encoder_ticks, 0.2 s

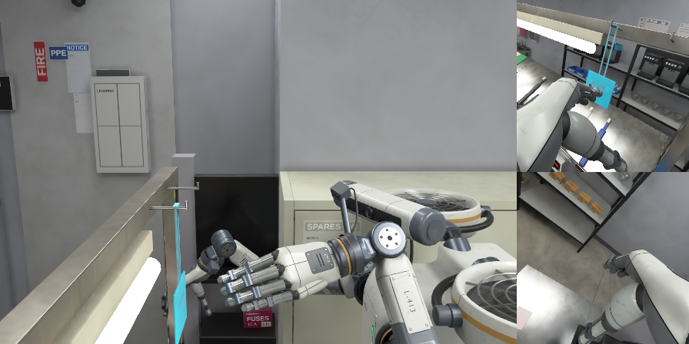R joints 70 30 -35 88 42 -100 29, 562 -185 1388, 0 0 -100, 100 0 0, 96, tips 15 -12 123, 21 106 124, 4 106 125, -13 107 122, -28 104 102. L joints 151 77 -79 110 73 -96 90, 372 340 1724, 80 -30 -51, -50 -81 -31, 96, tips 15 12 123, 21 -106 124, 4 -106 125, -13 -107 122, -28 -104 102. Torso joints 885. Camera 345 1038 2045, 1 -98 -21, -100 -1 0
2841,2394,1654,3047,2525,910,2373,96,15,-12,123,21,106,124,4,106,125,-13,107,122,-28,104,102,3771,2922,1154,3295,2884,961,3077,96,15,12,123,21,-106,124,4,-106,125,-13,-107,122,-28,-104,102,885

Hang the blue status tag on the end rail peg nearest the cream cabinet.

2841,2394,1654,3047,2525,910,2373,96,15,-12,123,21,106,124,4,106,125,-13,107,122,-28,104,102,3743,2978,1149,3356,2780,996,3224,96,15,12,123,21,-106,124,4,-106,125,-13,-107,122,-28,-104,102,885
